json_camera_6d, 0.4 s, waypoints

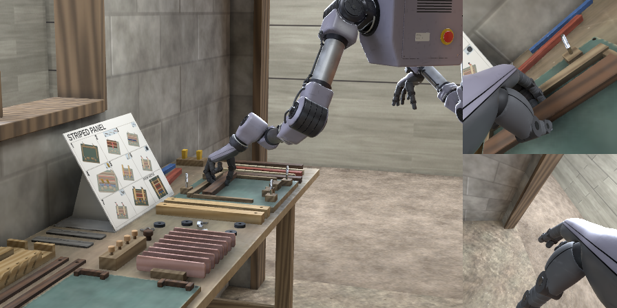R 678 -193 2753, -1 98 20, -39 -19 90, 96, tips 15 -12 123, 26 105 124, 5 106 125, -16 106 122, -40 102 103. L -36 89 2332, -4 98 21, 96 10 -28, 28, tips 15 -25 124, 22 -68 125, 5 -68 125, -12 -43 55, -28 -40 51. Base. Camera 597, 1 -98 -20
{"right": {"position": [0.678, -0.193, 2.753], "rotation": [-0.922, 0.071, -0.380, -0.387, -0.189, 0.903], "gripper": 0.096, "thumb": [0.015, -0.012, 0.123], "index": [0.026, 0.105, 0.124], "middle": [0.005, 0.106, 0.125], "ring": [-0.016, 0.106, 0.122], "little": [-0.040, 0.102, 0.103]}, "left": {"position": [-0.036, 0.089, 2.332], "rotation": [0.293, -0.192, 0.937, 0.955, 0.102, -0.278], "gripper": 0.028, "thumb": [0.015, -0.025, 0.124], "index": [0.022, -0.068, 0.125], "middle": [0.005, -0.068, 0.125], "ring": [-0.012, -0.043, 0.055], "little": [-0.028, -0.040, 0.051]}, "base": [0.000, 0.000, 0.000]}

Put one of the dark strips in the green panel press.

{"right": {"position": [0.679, -0.193, 2.752], "rotation": [-0.922, 0.072, -0.380, -0.387, -0.188, 0.903], "gripper": 0.096, "thumb": [0.015, -0.012, 0.123], "index": [0.026, 0.105, 0.124], "middle": [0.005, 0.106, 0.125], "ring": [-0.016, 0.106, 0.122], "little": [-0.040, 0.102, 0.103]}, "left": {"position": [-0.039, 0.085, 2.330], "rotation": [0.302, -0.188, 0.935, 0.914, 0.338, -0.227], "gripper": 0.033, "thumb": [0.015, -0.022, 0.124], "index": [0.022, -0.072, 0.126], "middle": [0.005, -0.072, 0.125], "ring": [-0.012, -0.043, 0.055], "little": [-0.028, -0.040, 0.051]}, "base": [0.000, 0.000, 0.000]}
